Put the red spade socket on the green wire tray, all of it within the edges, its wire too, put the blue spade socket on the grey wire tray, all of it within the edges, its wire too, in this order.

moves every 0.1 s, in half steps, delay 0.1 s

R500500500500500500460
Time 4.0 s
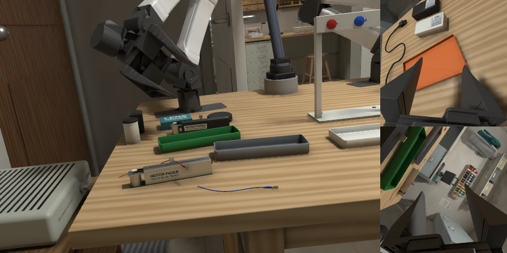C516 R495527429555518418569435532075 L655530456506557418426558534075

R500500489501500504460
R498500471502498510460
R496502446503498518469
R497504424504496528500
R498504409505494536500
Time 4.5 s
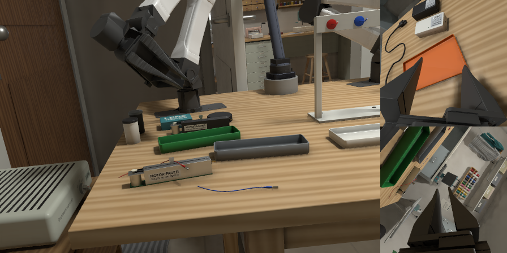C516 R495528423554522419573439532018 L655530456506557418426558534075

R495502401506492543500
R495504403507490547500
R497508407507488547500
R498512411511486547500
R498518411513484546500
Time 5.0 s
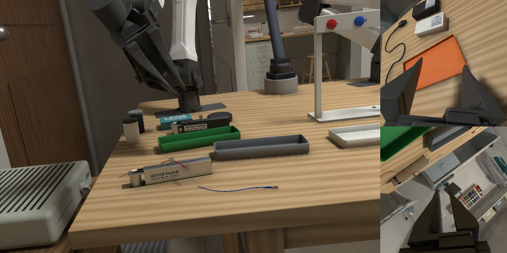C516 R493528403549542423586463535018 L655530456506557418426558534075

R501522412514482544500
R502528414514480544500
R502536414514480542500
R500542416513480540500
R499548425513482534500
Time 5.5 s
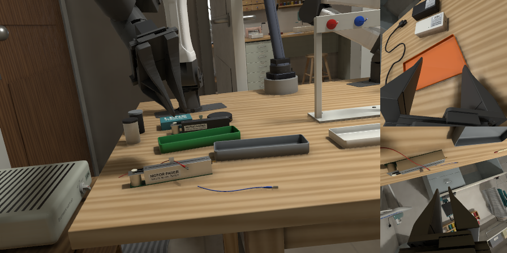C516 R493532386542561432589486543018 L655530456506557418426558534075

R499550436512484525500
R499546451509488518500
R500538466506492511500
R501526480505496507500
R501516491
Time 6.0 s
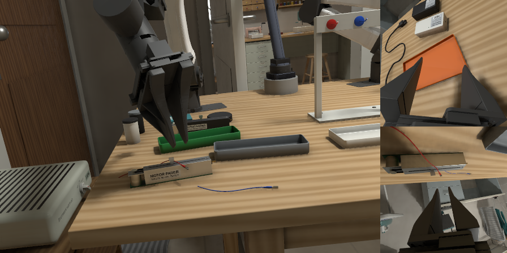C516 R493542372536572441586500552018 L655530456506557418426558534075

hold
hold
R502506499501498502500
R504514494496496501500
R505526492491494504500
R507534491489494504500
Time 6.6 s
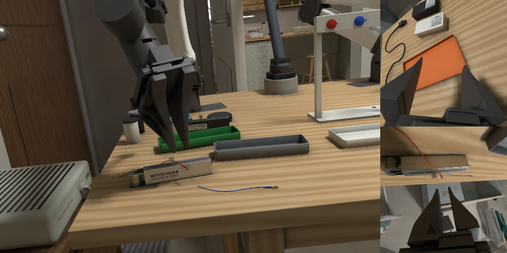C516 R493543371536573442585500552018 L655530456506557418426558534075

R507540495491494504500
R505534496
R502526499
R502516499
R504510500
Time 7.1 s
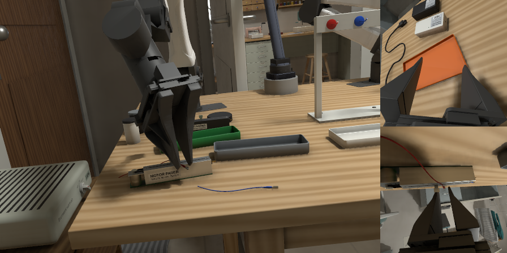C516 R493549370536570438584506555018 L655530456506557418426558534075

hold
R503508503
R503508503500498500482
hold
hold
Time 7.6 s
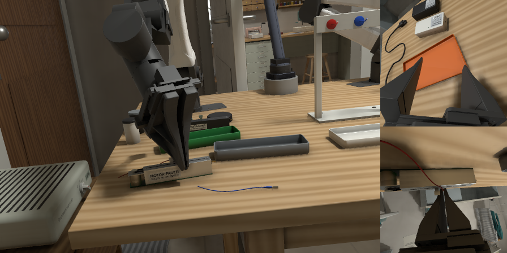C516 R493550370536569437583506555003 L655530456506557418426558534075

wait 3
R503488501
R503468501
R505438502
R508412503500496500500
R513400517499490503500
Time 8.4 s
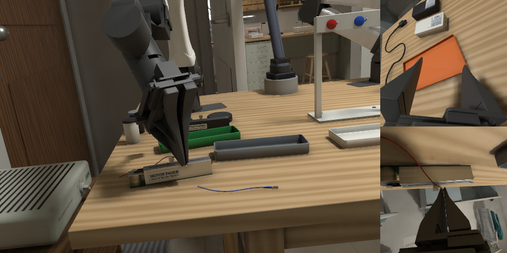C516 R494547370536570439583505555003 L655530456506557418426558534075

R521404537500484504500
R531432565501476504500
R540458583504470505500
R546480592502468506500
R550492597503466507500
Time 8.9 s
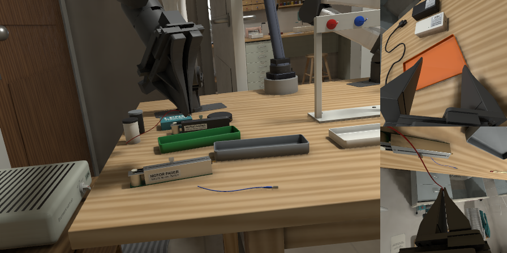C516 R498531379541572444576507565003 L655530456506557418426558534075

R550500599503466507500
R550502599505466507500
R546510594504470505500
R542516589504472505500
R535520576501478504500
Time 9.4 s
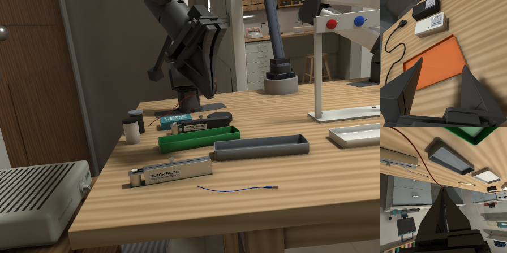C516 R508530399550575457558508581003 L655530456506557418426558534075

R529520564501484504500
R521518550501490502500
R516516537
R510510520500496500500
hold
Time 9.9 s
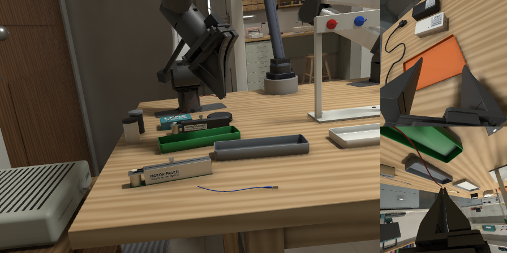C516 R514534412553577463549508587003 L655530456506557418426558534075

R503502503498498501500
hold
hold
R500500500
hold
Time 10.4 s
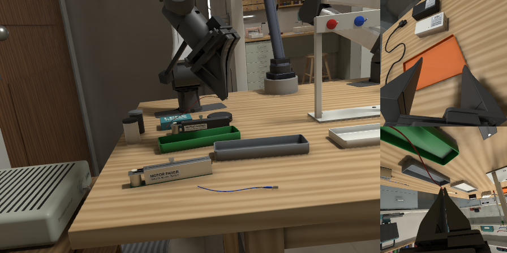C516 R514535413553577464548508587003 L655530456506557418426558534075

hold
R503514501501494497500
R503528503503490497500
R505536502505486496500
R504534499506488498500
R502530495504488499500
R502528493502490499500
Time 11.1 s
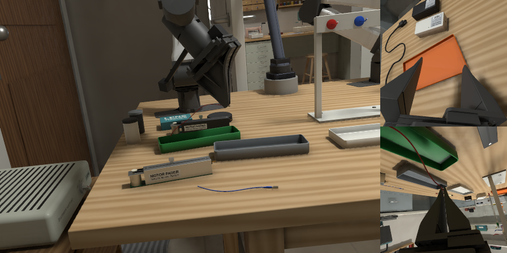C516 R515539413556577469542506591003 L655530456506557418426558534075

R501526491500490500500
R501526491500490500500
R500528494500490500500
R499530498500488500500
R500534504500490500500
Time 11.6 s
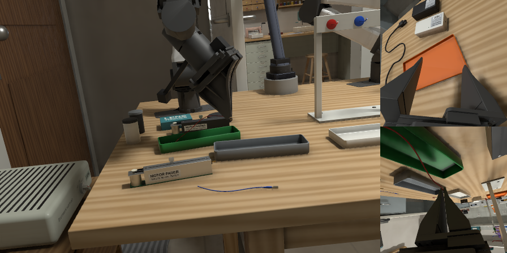C516 R515545412558577474535505593003 L655530456506557418426558534075

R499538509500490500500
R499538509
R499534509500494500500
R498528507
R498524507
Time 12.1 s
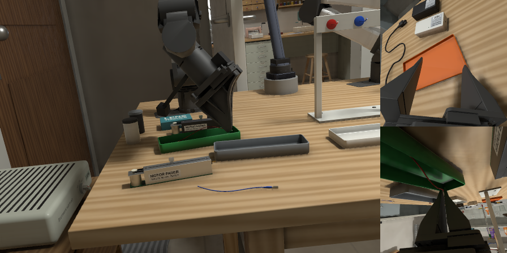C516 R515552413560577477529505595003 L655530456506557418426558534075

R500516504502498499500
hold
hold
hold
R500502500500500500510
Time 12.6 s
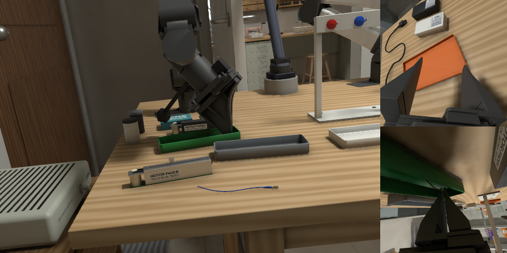C516 R515555414560577478528505596003 L655530456506557418426558534075

hold
hold
hold
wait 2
R499484498
R502464493
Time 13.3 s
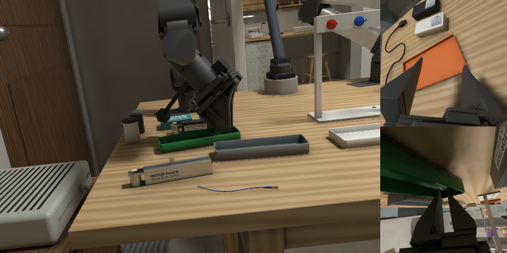C516 R515554414560577478528505596013 L655530456506557418426558534075

R505442473500498500500
R505432447499496503500
R512442418500494504500
R517464397502494506500
R519486386503492507500
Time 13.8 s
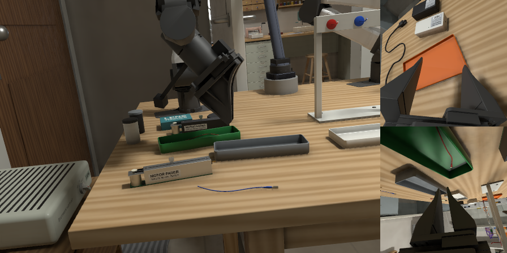C516 R516544406559578479526505596013 L655530456506557418426558534075

R518496380503492507500
R520502379503492507500
R520508379503492507500
R519514386503492507500
R516520396505494507500
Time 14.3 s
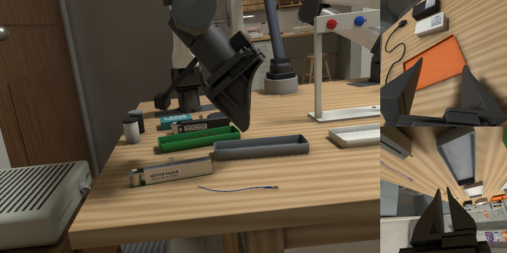C516 R520542380557581483521506598013 L655530456506557418426558534075

R513526411505496507500
R512528429504496505500
R509526450
R506520466
R503514480
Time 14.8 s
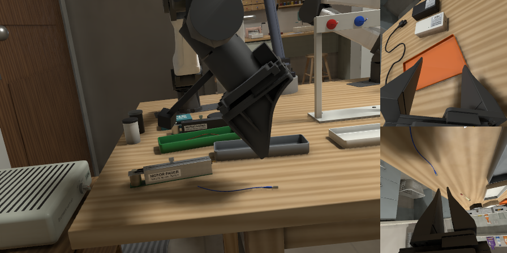C516 R523546362554583486517505598013 L655530456506557418426558534075

hold
hold
hold
R504516500501498502505
R506526500
R508536499502498499500
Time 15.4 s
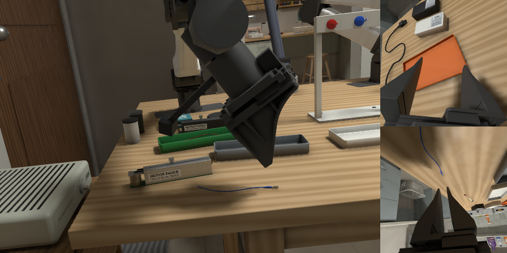C516 R523547359554583486517505598013 L655530456506557418426558534075

R506540500
R504536500
R504530500
R503524501
R503522501
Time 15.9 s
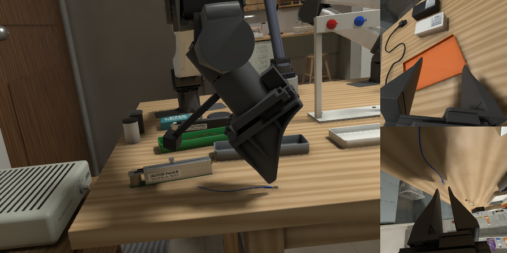C516 R524553359554583487517505598018 L655530456506557418426558534075

R503522503
R503522503
hold
hold
R503512503502500499482
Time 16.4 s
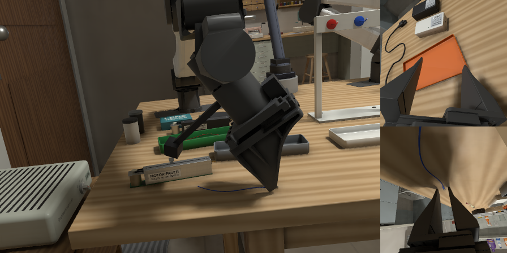C516 R524556359555583487517505598018 L655530456506557418426558534075

hold
hold
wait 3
R503496501
R503474503
R504440505
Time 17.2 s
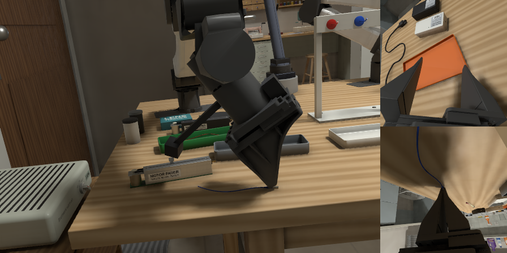C516 R525556359555583487517505598002 L655530456506557418426558534075

R507414508500498500500
R517404528497492499500
R528410556497486497500
R540432583495480493500
R547458602495478491500
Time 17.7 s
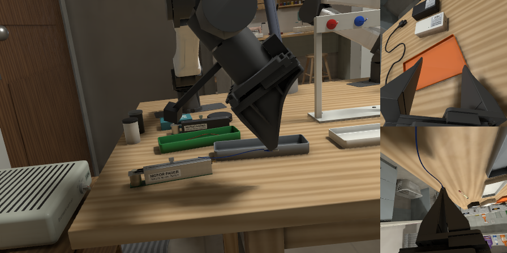C516 R527541363556582489513504599002 L655530456506557418426558534075

R549484607495478491500
R545502603495480493500
R540514588495484493500
R532518573498488494500
R525518555
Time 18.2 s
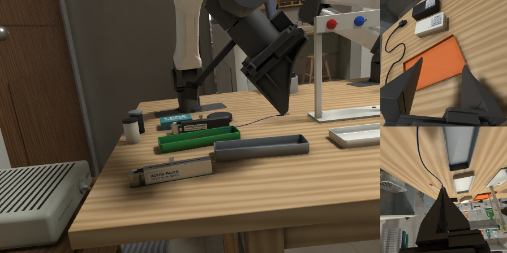C516 R536537384561579495499507600002 L655530456506557418426558534075

R519514538
R513508523497498499500
R507502512497498499500
hold
hold
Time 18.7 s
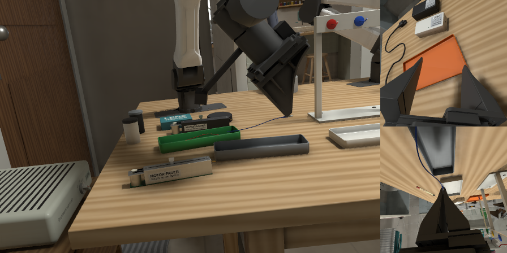C516 R540540392562578497496507600002 L655530456506557418426558534075

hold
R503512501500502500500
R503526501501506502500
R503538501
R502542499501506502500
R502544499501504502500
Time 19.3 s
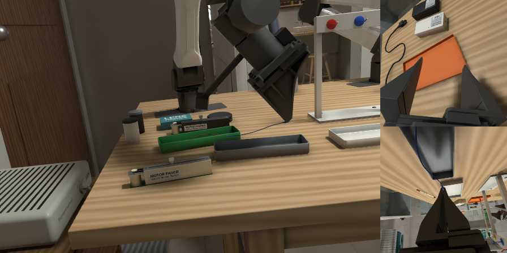C516 R540544392562579496498507600002 L655530456506557418426558534075

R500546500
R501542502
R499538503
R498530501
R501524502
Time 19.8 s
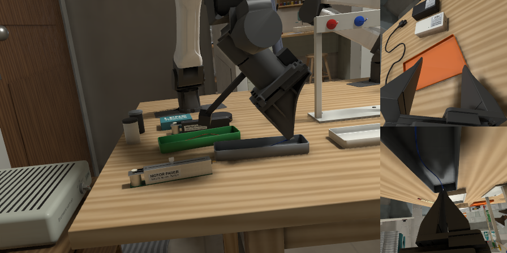C516 R540551392561579495500507600002 L655530456506557418426558534075

R503516501
hold
hold
R499508503
R499508503501500502511
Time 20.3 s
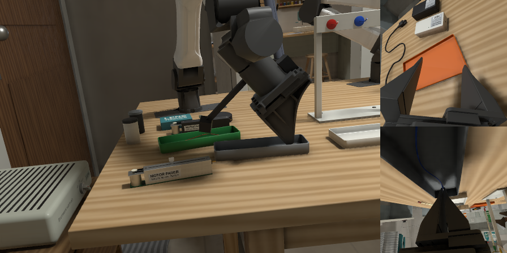C516 R540554392561579495500507600002 L655530456506557418426558534075

hold
hold
hold
R501504502
R501490502
R501474502
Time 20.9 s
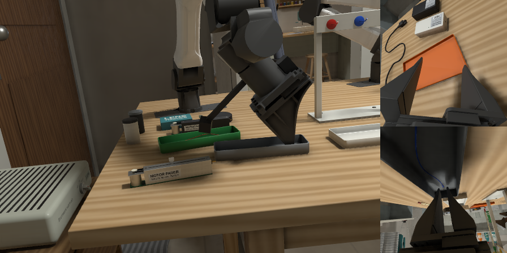C516 R540554392561579495500507600013 L655530456506557418426558534075

R500448500
R499430498
R501440497
hold
R500486500
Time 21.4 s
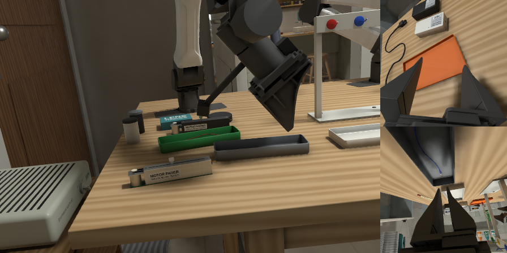C516 R540546392561579495500506600013 L655530456506557418426558534075

hold
R499490498500502500540
R499470503500506496540
R499448509500512489540
R493434522500518483537
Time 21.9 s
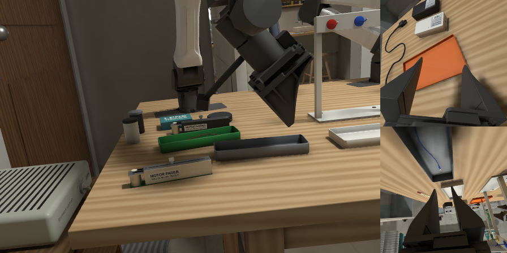C516 R540543393561579495501506600039 L655530456506557418426558534075

R483430534500522478500
R478442545502522478500
R477456547504520481500
R481468541501516487500
R485476534500512489500
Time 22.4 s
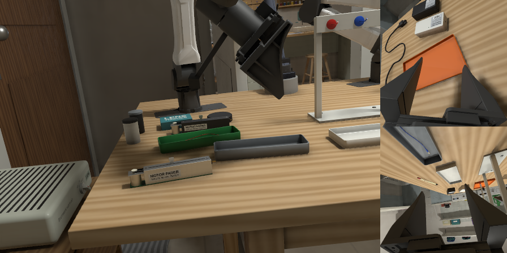C516 R537530399570570486516504599075 L655530456506557418426558534075

R493482520
R495490510
hold
hold
R500498500
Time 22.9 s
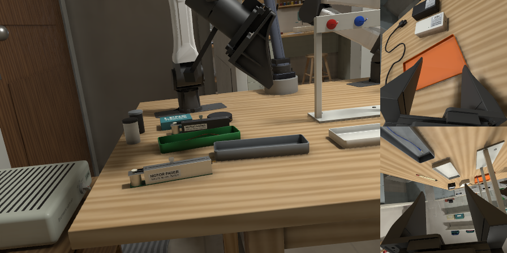C516 R535527403572567483521503598075 L655530456506557418426558534075

hold
hold
hold
hold
hold
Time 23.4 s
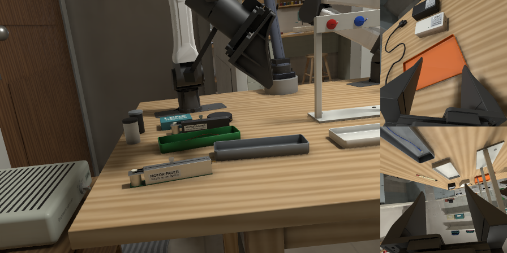C516 R535527403572567483521503598075 L655530456506557418426558534075

hold
hold
hold
hold
hold
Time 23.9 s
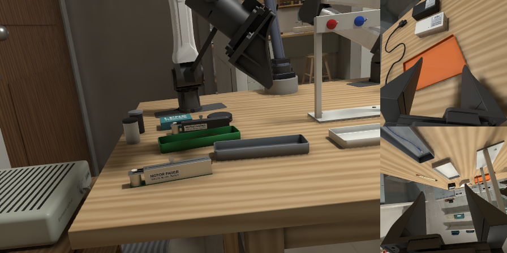C516 R535527403572567483521503598075 L655530456506557418426558534075

done
